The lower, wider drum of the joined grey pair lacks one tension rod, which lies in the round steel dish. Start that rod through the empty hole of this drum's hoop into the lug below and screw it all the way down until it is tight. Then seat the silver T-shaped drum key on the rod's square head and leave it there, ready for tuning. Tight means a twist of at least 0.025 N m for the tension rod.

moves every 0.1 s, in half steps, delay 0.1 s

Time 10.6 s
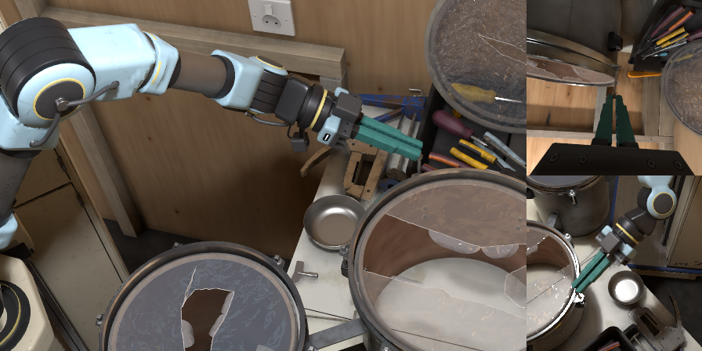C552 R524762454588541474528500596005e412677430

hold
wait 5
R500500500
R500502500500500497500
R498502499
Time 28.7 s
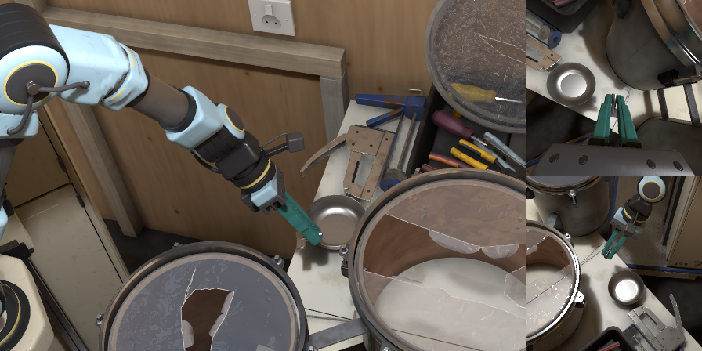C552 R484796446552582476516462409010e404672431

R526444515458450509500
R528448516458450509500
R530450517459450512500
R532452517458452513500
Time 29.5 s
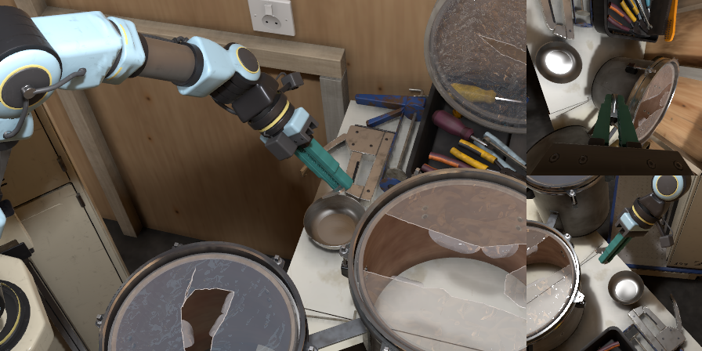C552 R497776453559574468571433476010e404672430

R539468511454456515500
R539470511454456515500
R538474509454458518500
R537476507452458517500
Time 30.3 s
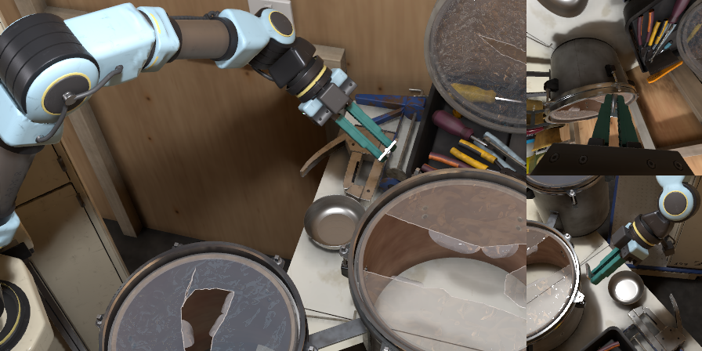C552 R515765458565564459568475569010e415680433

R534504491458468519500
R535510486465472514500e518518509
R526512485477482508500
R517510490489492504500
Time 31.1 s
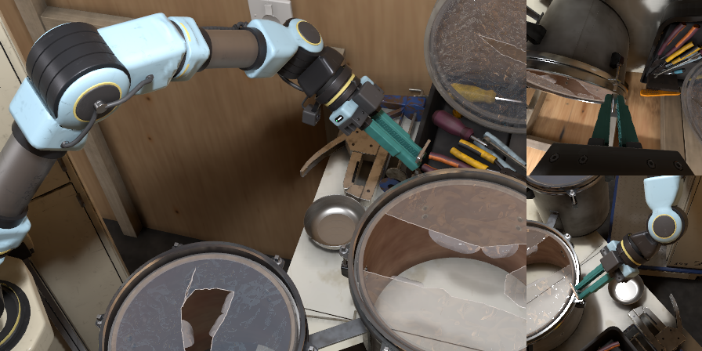C552 R524768455567559456549509586010e420685435

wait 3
R498502499
R498506499
R500506500
R500504500499500502500
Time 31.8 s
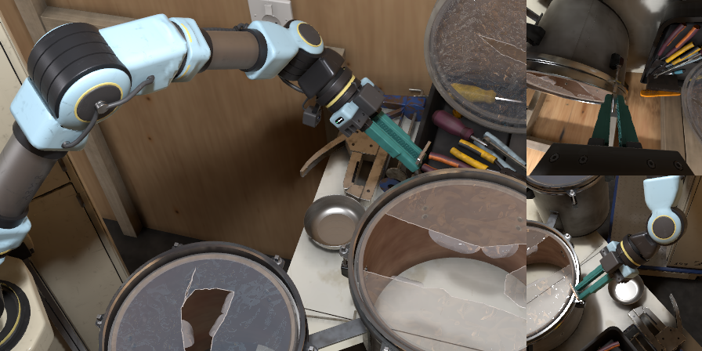C552 R524769455567559456550509586010e420685435

R498502499
R497500498
R496500499
R496500499
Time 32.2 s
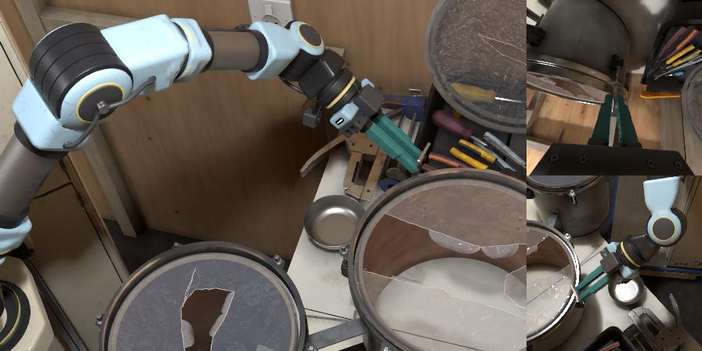C552 R524769454567559455549510586010e421685435

R493500500
R493500500
hold
R496500499
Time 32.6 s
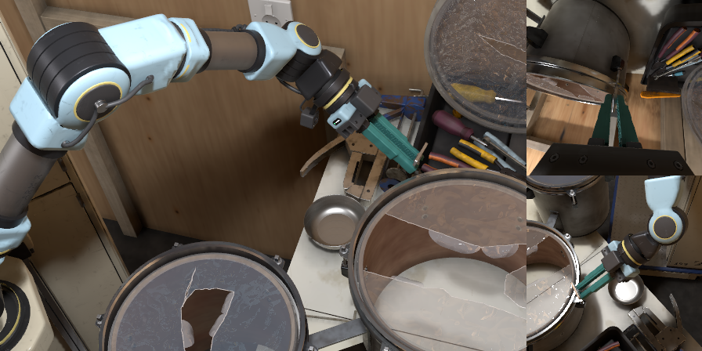C552 R523769454567559455549510586010e420685435

R496500499501500498500
R497502500502500494500
R500500500502500491500
R500498500503500490500
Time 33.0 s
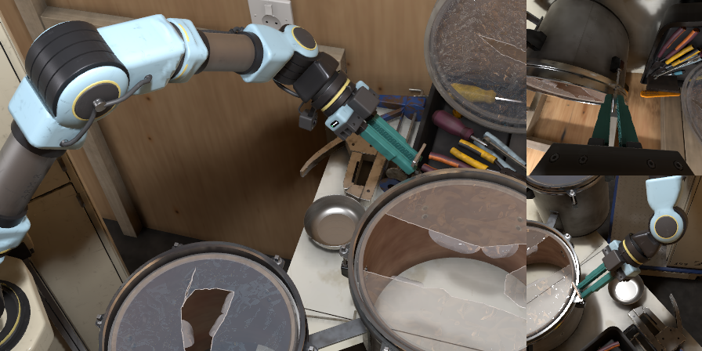C552 R523770455569558456550507586010e420684435

R501500498501500488500
R502500497501500488500
R502502497502500491500
R504502495499500494500
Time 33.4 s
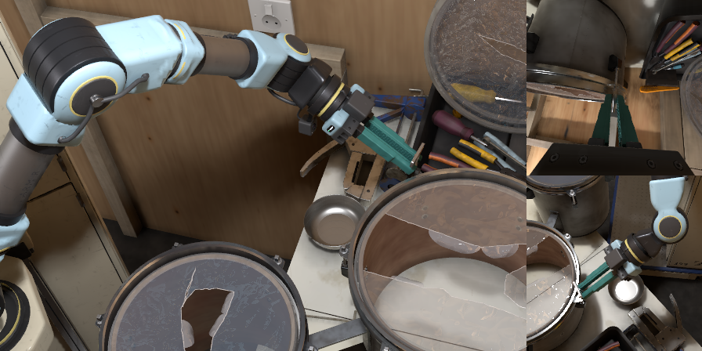C552 R523770455574552457550502587010e419684437

hold
hold
hold
R502502497501502498500
R500502497
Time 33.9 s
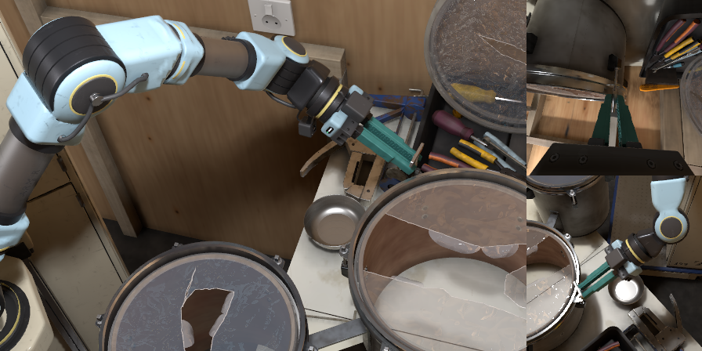C552 R523770455574551456550501586010e419684437

R500500497502500504500
R500498497503500510500
R501498498504500508500
R501498498504500505500
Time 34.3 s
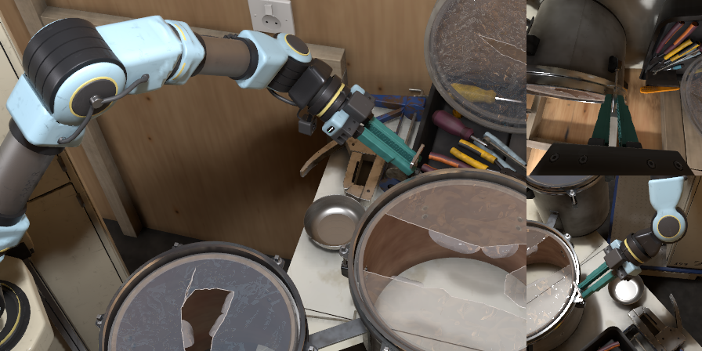C552 R523770455572555457551502586010e419684436

hold
R501498498498500499500
hold
hold
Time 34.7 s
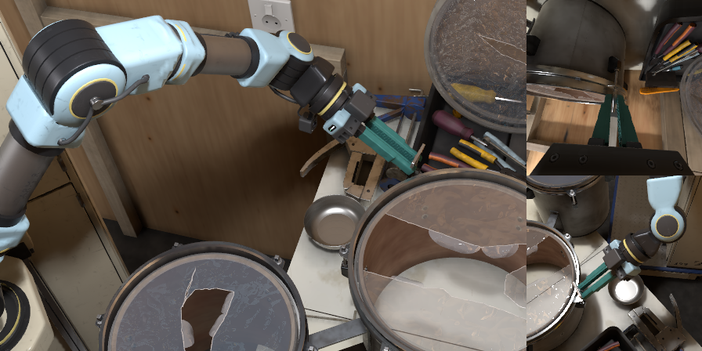C552 R523770455571556457550502586010e419684436

hold
R499498502
R498498503
R498498503
hold
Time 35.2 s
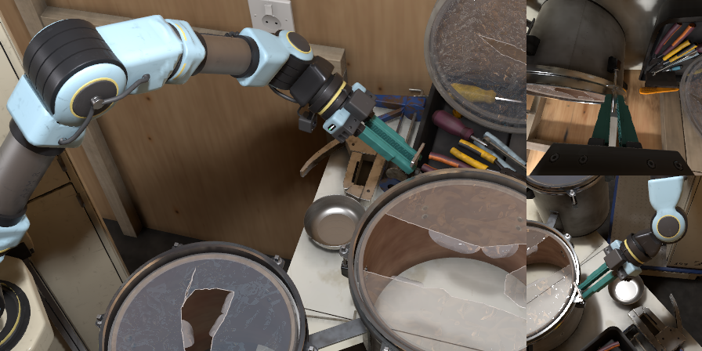C552 R523770455571556457550502586010e419684436

hold
R499498502
R499498504
hold
hold
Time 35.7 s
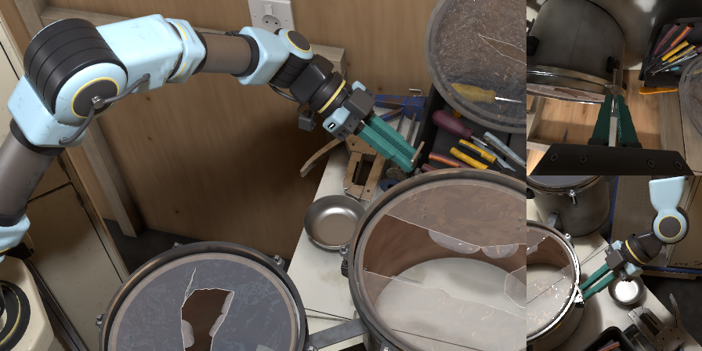C552 R523770456571556457550502586010e419684436

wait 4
R498494499496500495500
R498490499492500491500
R500488497492500497500
R505490494496500505500
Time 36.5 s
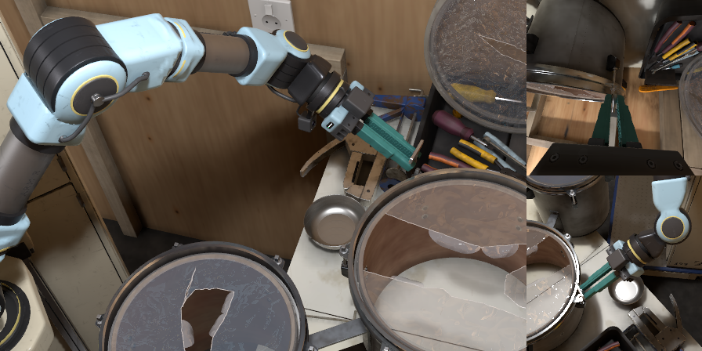C552 R523769456573551455550504586010e419685438

R509492492498498509500
R509496492498498509500
R508498493500500507500
R505500494500500507500
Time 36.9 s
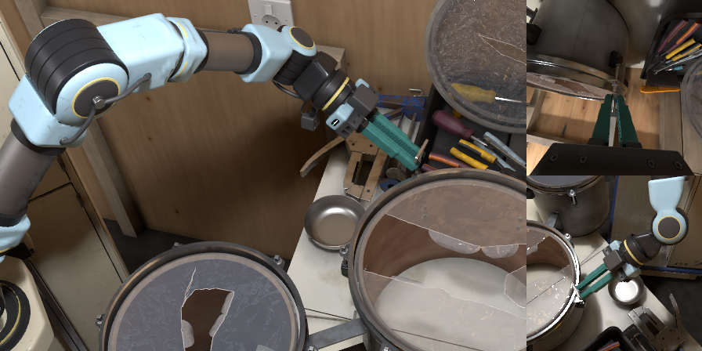C552 R524768455570555455549508587010e420685436

R502498497
hold
hold
hold
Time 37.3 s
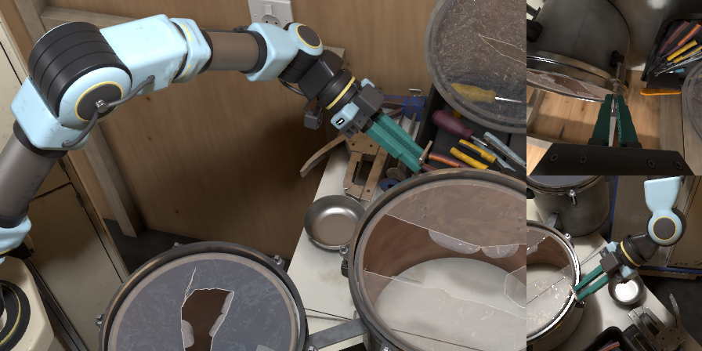C552 R525768454569557455549509587010e420685435

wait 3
R501502498
R501506498498502499500
R501506498
R498504499
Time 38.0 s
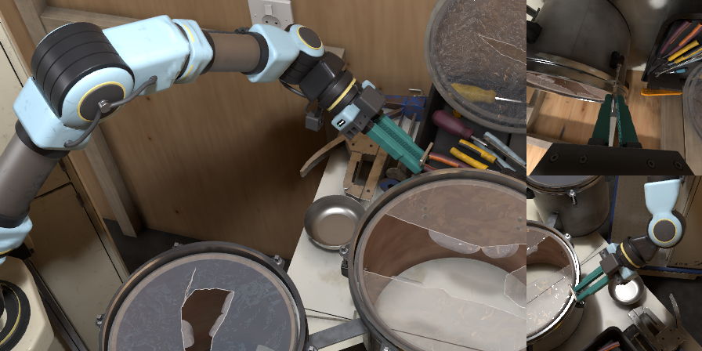C552 R525769454569556454550510586010e421686436

hold
R497500498
R496502499
R496502499
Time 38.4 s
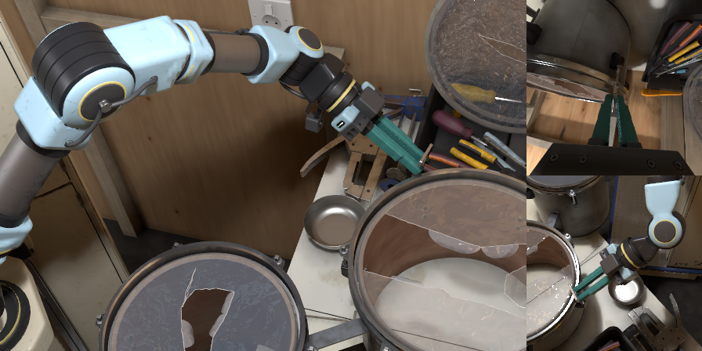C552 R525770454569556454550510586010e421686436

R493502500
R493502500502500501500
R492502501
hold
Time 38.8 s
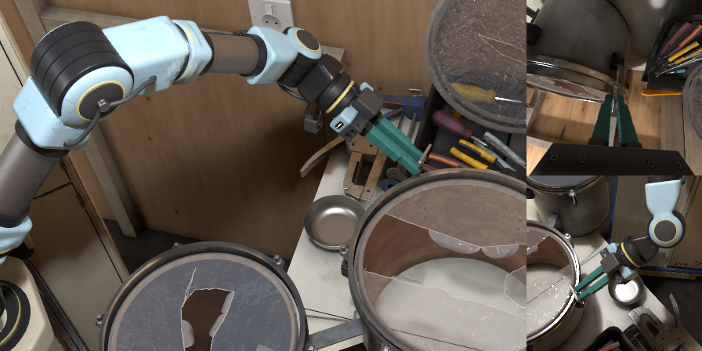C552 R525770454570556454550509586010e421686436

R490502500500500500500
R490502500501500498500
R492502501502502494500
R493504500503502492500
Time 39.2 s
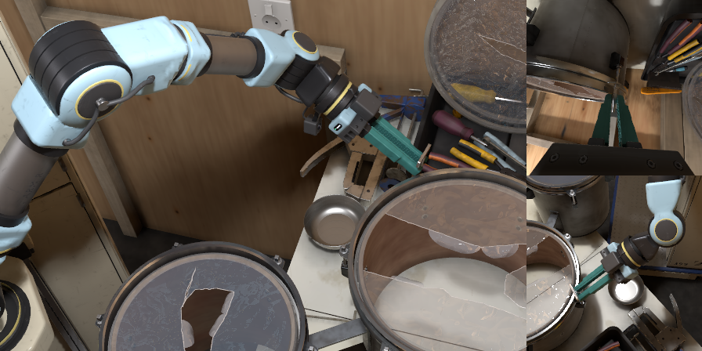C552 R525770454572553455550506586010e420685437

R494504501502502491500
R494504501500502493500
R497504500502500494500
R497504500501500496500
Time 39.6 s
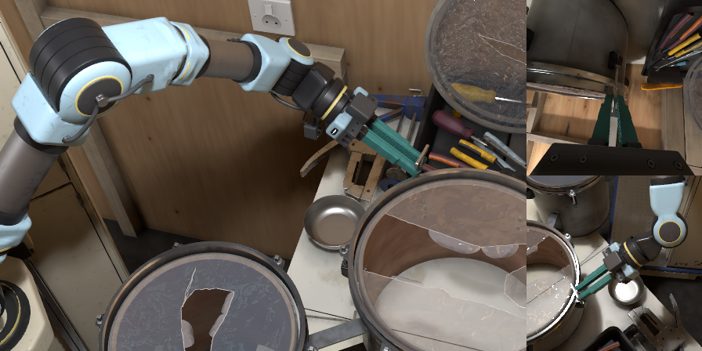C552 R525770454575548455551502586010e420686438

hold
hold
R498504499501500498500
R500504497499500494500
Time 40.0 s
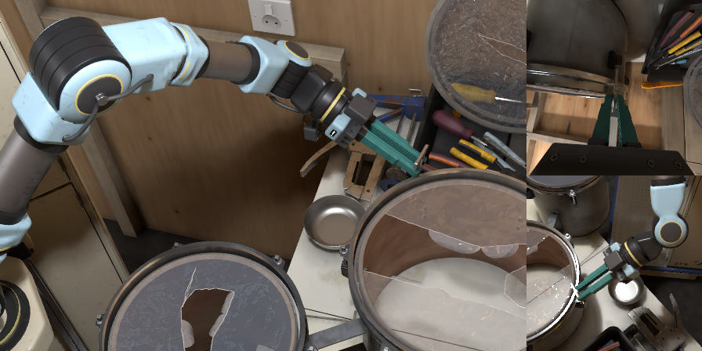C552 R525770454576546454551501586010e420686438

R500504497498500493500
R500504500498500493500
R500504500496500495500
R501504498496500499500
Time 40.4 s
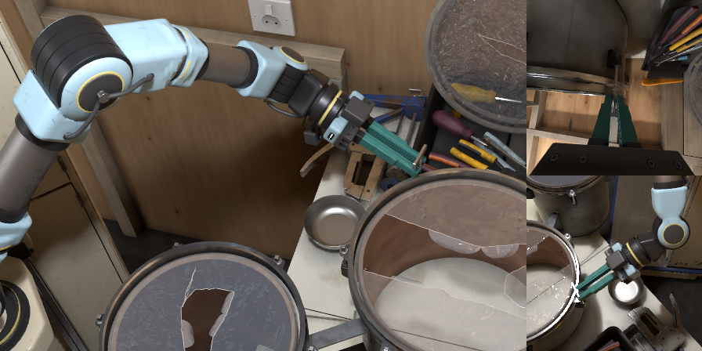C552 R525770454578541453551500586010e420687440

R501502498499500504500
R501502498504500508500
hold
R501500498503500502500
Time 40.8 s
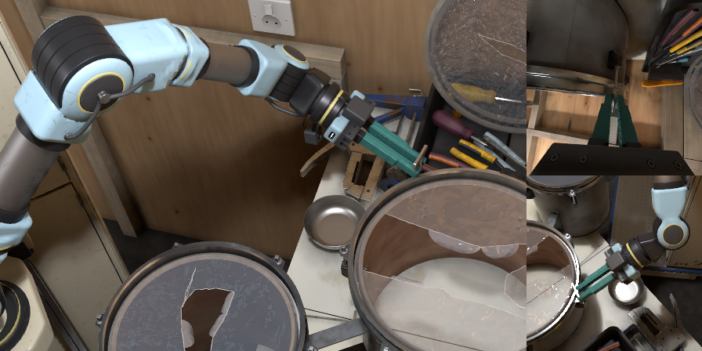C552 R525771454577544453551502586010e420687440

hold
hold
R501502498500500497500
R500502497498500496500
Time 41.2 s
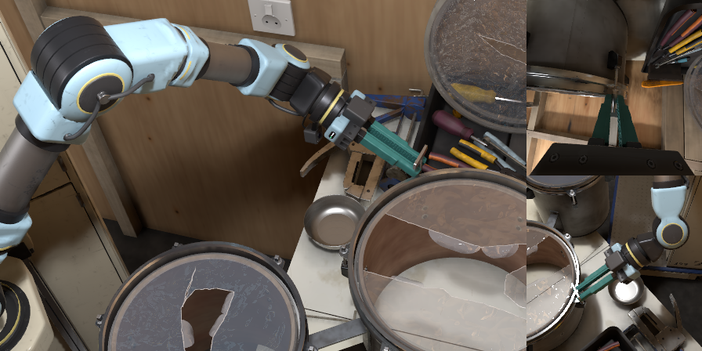C552 R525771454577543453551501586010e420687440

hold
R501504498502500501500
hold
hold
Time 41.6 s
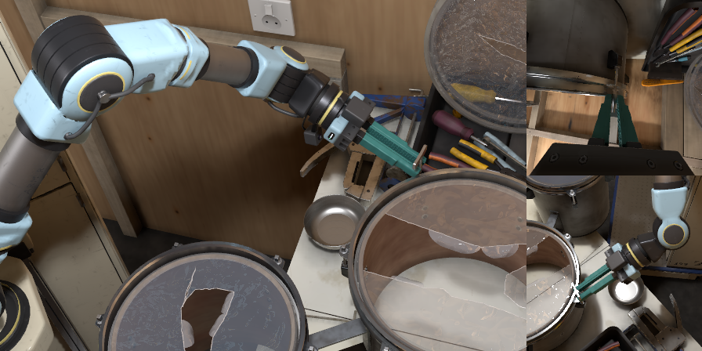C552 R525771454578542453551501586010e420687440

R501502498500508503500
R501500498500516503500
R501500498502518501500
R501502498503516500500
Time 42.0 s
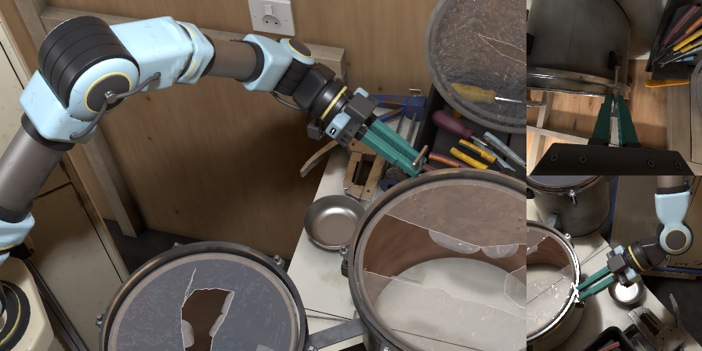C552 R524771454572543446559502581010e422690442

R501502498501516498500
R501502498500516500500
R501502498500510500500
hold
